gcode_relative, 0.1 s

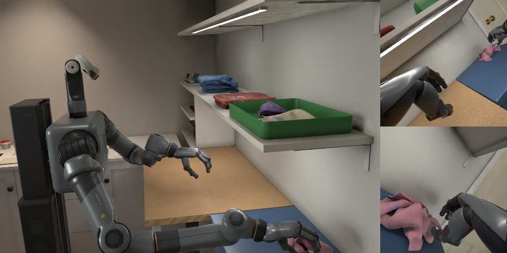R 724 -464 882, 61 -20 -77, 73 -25 64, 34, tips 17 22 123, 26 72 125, 6 72 124, -15 72 121. L 506 18 969, 48 -12 -87, -84 23 -49, 40, tips 17 -19 123, 26 -75 125, 6 -75 124, -15 -75 121. Base. Camera 289 -1305 1463, 13 97 -22, 99 -14 -4

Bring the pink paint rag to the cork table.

T1 G91 G1 X2.2 Y-1.6 Z-2.6 A0.0 B0.0 C0.0 S33.8
T2 G91 G1 X0.0 Y0.0 Z0.0 A0.0 B0.0 C0.0 S39.7
